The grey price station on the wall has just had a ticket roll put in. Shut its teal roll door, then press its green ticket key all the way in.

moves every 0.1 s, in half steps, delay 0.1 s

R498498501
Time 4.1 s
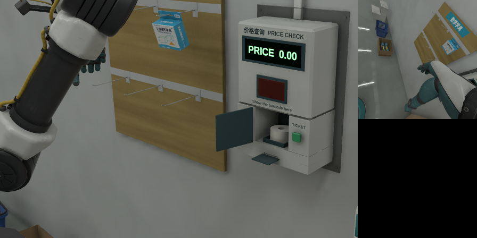C520 R442575548500600500503500600096t515488623i521606624m504606625r487607622l472604602e471521450

Rt500499499i500502499
Rt500492497i500509496m500505498r500503499
Rt498485492i500513493m500514492r500510495l499505497
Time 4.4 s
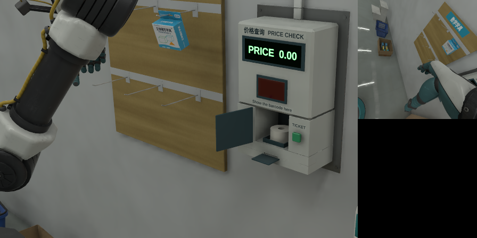C520 R442575548500600500503500600096t515488623i521606624m504606625r487607622l472604602e471521450

Rt499480487i500521486m500518487r500514491l499511492
Rt499483487i500519485m500517486r500519485l498518484
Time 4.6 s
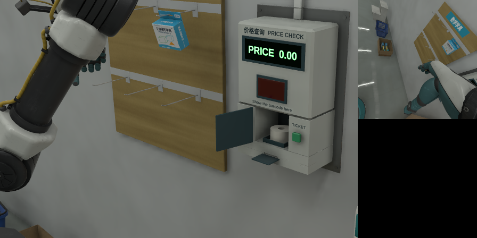C520 R442575548500600500503500600096t515481620i521611622m504612623r487610620l472605602e471521450

Rm500512490l499513488
Rt501496495
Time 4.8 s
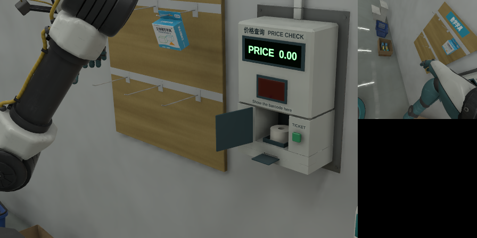C520 R442575548500600500503500600096t514468611i521624613m504624613r487621612l471615594e471521450

Rr500504497l499504495
Ri501499501m500499502r500500501l498502497
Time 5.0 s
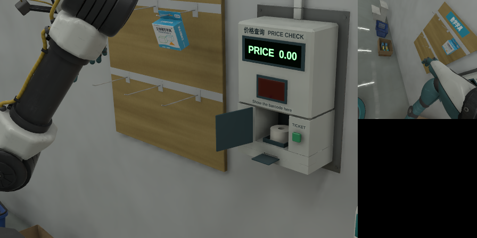C520 R442575548500600500503500600096t514464607i521629608m504630609r487629606l470622587e471521450

Ri505507495m500495507r499494507l497492509
Ri505509494m500489508r499485509l500490510
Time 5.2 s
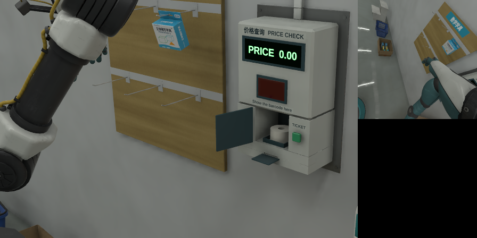C520 R442575548500600500503500600096t515464606i521630607m504630609r487630605l469623586e471521450

Ri504508494m499485507r498482508l500490509
Ri501506495m498487507r497482507l499486510
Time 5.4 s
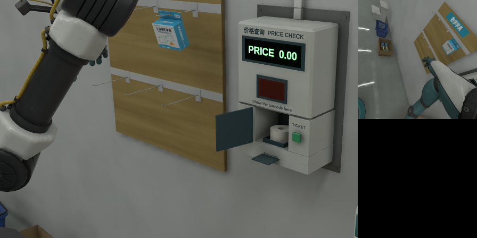C520 R442575548500600500503500600096t515464606i525636604m504625614r487623611l468615595e471521450

Ri501505495m499482504r496481505l495484510
Rm500482503r497481504l495483508
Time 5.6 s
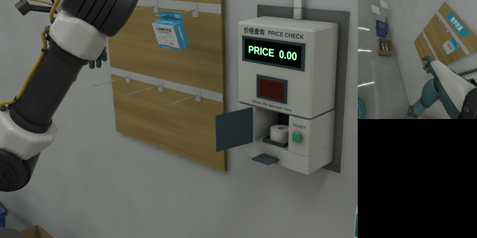C520 R442575548500600500503500600096t515464606i526639601m503615618r485611616l469607601e471521450

Ri500502498m502481502r500481502l497482507
Rm502482500r502482500l500483505
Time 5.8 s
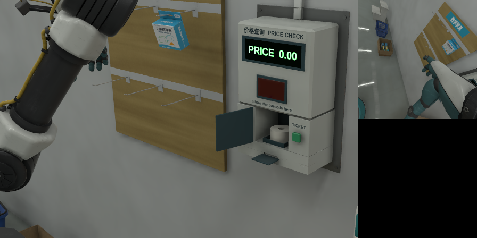C520 R442575548500600500503500600096t515464606i527642598m503603621r482598619l465596607e471521450

Rm501482499r502482499l503483503
Rm500482497r502483497l505484502
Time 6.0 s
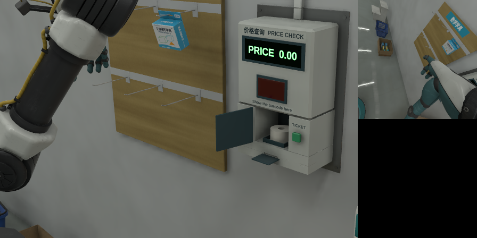C520 R442575548500600500503500600096t515464606i527643597m504592622r483586620l464585611e471521450

Rm500483496r502483496l506484500
Rm501484494r502484495l506485499
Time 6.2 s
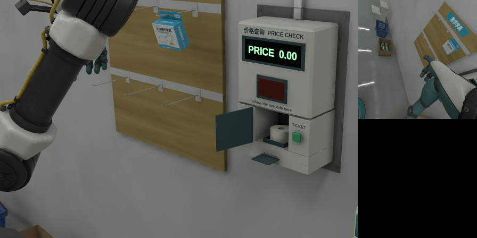C520 R442575548500600500503500600096t515463606i527643597m504580620r485575618l467574612e471521450

Rm501485493r502485493l506485498
Rm500486492r502485492l506485496
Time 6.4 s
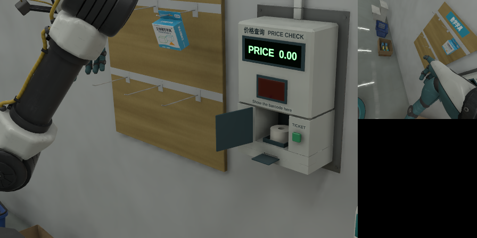C520 R442575548500600500503500600096t515463606i527643597m504569617r486564615l471563612e471521450

Rm500487491r502486491l506486495
R494496500m500488490r502487490l506486494
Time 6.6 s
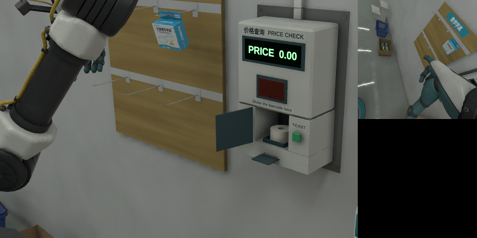C520 R442575548500600500503500600096t515463606i527643597m505560612r487555610l474554610e471521450

R494494500m500489490r502489490l506487492
Rm500490489r502490489l505489493
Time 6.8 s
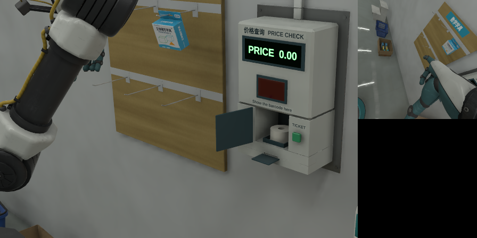C520 R442575548500600500503500600096t515464606i527643597m505552605r489546604l478545607e471521450

Rm500491489r501491488l504493494
Rm500492488r501492488l503495495
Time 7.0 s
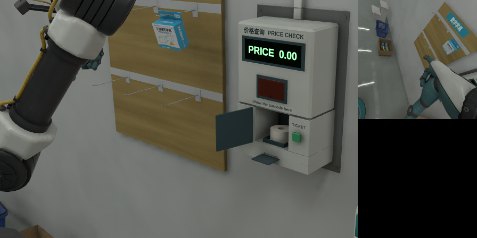C520 R442575548500600500503500600096t515464606i527643597m505545599r490539597l480537602e471521450

R498498501m501493488r501493488l502497496
R501502502501500498500m501495488r501494487l502498496
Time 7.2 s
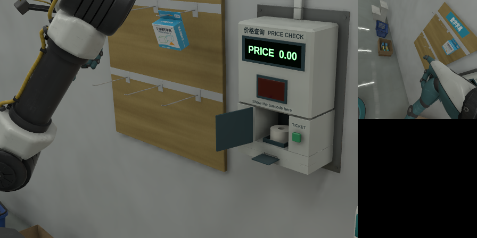C520 R442575548500600500503500600096t515464606i527643597m505540591r491534589l481533598e471521450

R518516509500504494500m500496488r501495487l502499496
R539532516499508489500m500497488r500497489l502499496
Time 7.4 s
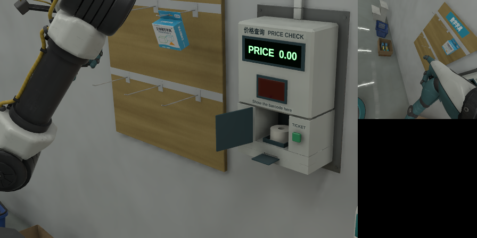C520 R442575548500600500503500600096t515463606i527643597m506536583r491530582l482531596e471521450

R561552526496512483500m500500491r500500492l502499496
R576566532497512479500m500502493r500502494l502498495
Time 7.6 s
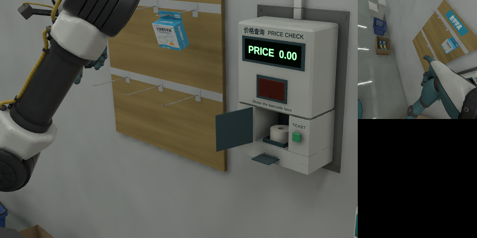C520 R446578549503600500505500600096t515463606i527643597m505534575r492527573l482530593e473522452

R584572536498514475500m500503495r500503495l502499495
R584572536498514475500m500503496r499503496l502499495
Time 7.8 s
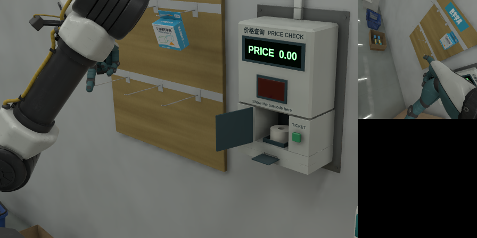C520 R453585552510600498510501600096t515463606i527643597m506535570r492528569l482529590e476524456

R582572536499516473500m500504496r499503496l502499495
R579574537499516473500m500504497r499503496l502499495
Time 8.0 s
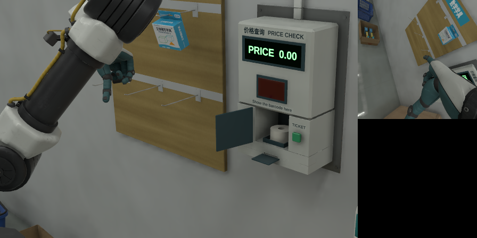C520 R463592556517598497514500599096t515464606i527643597m505537567r491530566l482528587e478526461

R581576538501516471500r500504496l502499495
R581576538501514473500r499504497l502500495
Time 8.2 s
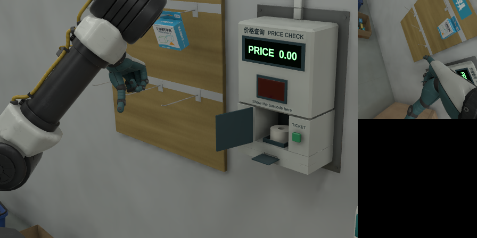C520 R471599559526597495520499598096t515464606i527643597m505539565r491532563l483527584e479527467

R582576536501512473500r499504497l502500495
R584574534501512473500l502500495
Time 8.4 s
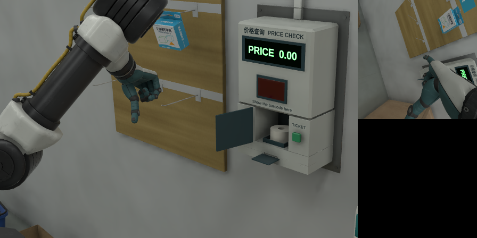C520 R479607563534594494524497597096t515463606i527643597m505540564r491535560l483527581e480528473

R585574532503510474500l501500495
R585574530502510476500l501500495
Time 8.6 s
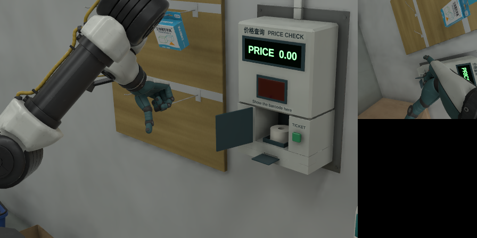C520 R488615566541591493528495596096t515464606i527643597m505540564r490537558l483527578e480530480

R586574527502510476500l501501495
R588570519503512474500l501501495
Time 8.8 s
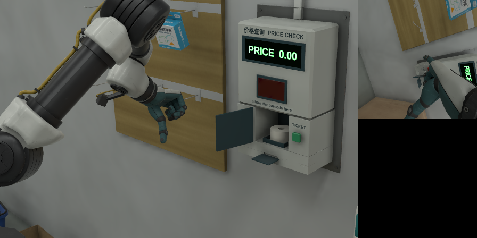C520 R497622569548588492531492595096t515463606i527643597m505540564r490538558l483527576e480533487

R581558507505512474500l501501495
R574544492503514474500l501501495
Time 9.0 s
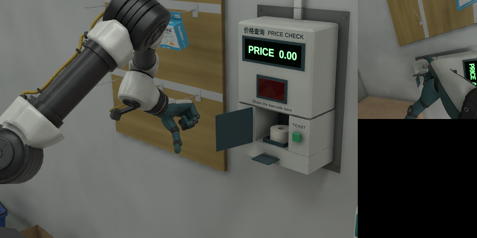C520 R506629571554584490534489594096t515464606i527643597m505540564r490538558l482528573e480537494

R563524473502514478500l501501495
R552508458503514482500l501502495
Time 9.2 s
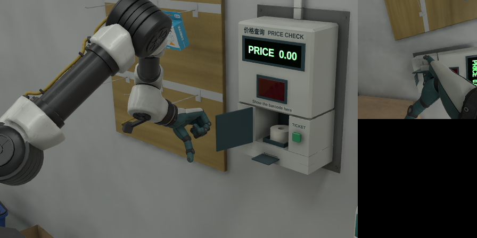C520 R514634571560579488537485592096t515464606i527643597m505540564r490538558l482528570e480541499

R546502450504514485500l501502496
R544502449502514484500l501502496
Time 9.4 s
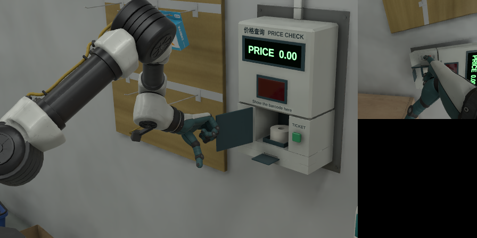C520 R520636567564575486540483590096t515463606i527643597m505540564r490538558l482529567e483544498

R548504457501514482500l500502496
R554502467503512482500l500502496
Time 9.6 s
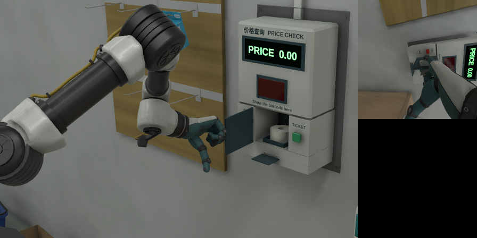C520 R525636562567572484543479588096t515464606i527643597m505540564r490538558l482530565e487547494

R561502479502510484500l500502496
R568504487504508485500l500503496
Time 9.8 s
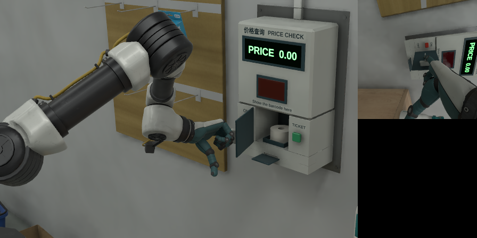C520 R530637559571568481546476586096t515463606i527643597m505540564r490538558l481531562e490550492

R574504494504504485500l500503496
R573504505504500486500l500503497
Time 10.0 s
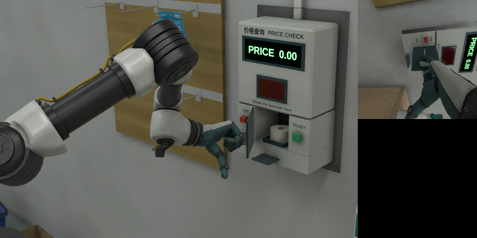C520 R537637558574565480547473584096t515464606i527643597m505540564r490538558l480533560e493553491

R566500515503496490500l500503497
R554500522502496492500l500503497
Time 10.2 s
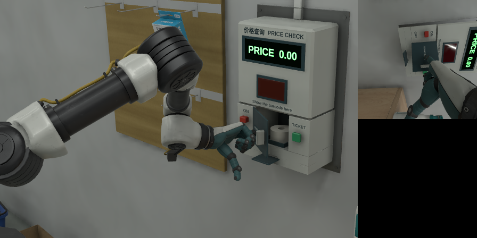C520 R545638558576561480546470584096t515464606i527643597m505540564r490538558l480535557e494556491

R536498522l500502498
R523496516502498499500
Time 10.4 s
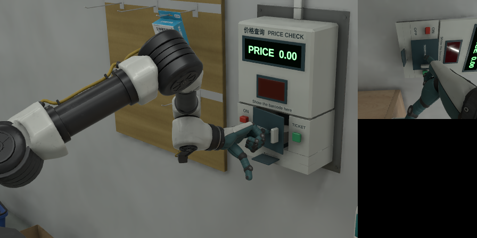C520 R551638560578560482544468584096t515463606i527643597m505540564r490538558l479537555e493557493

R510494509
Ri502503497
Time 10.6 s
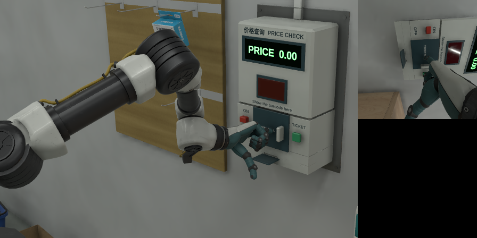C520 R553638562579559484542467584096t515464606i526641599m505540564r490538558l479537555e493558495

Ri501505495
R507498504498504501500i500506494
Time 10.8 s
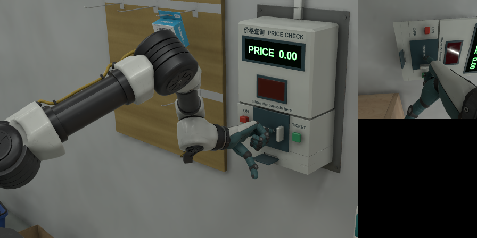C520 R553638562579559485541466585096t515463606i527640600m505540564r490538558l479537555e493558495

Ri500508490
Ri500509488
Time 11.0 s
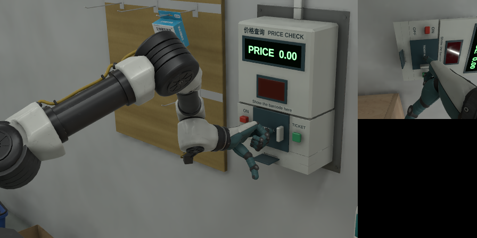C520 R553638562580559486541466585096t515464606i527641600m505540564r490538558l479537555e493559495

Ri499505493
R497494495498508499500i499505493
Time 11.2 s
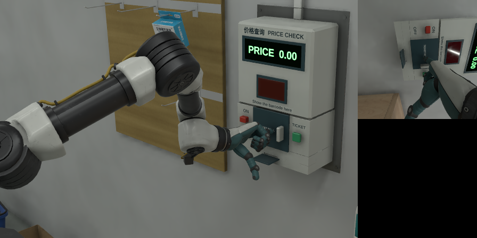C520 R554639561580559485541466585096t515464606i527642599m505540564r490538558l479537555e493559495

R483496477499512496500i499505493
R475500454500518494500i499505493
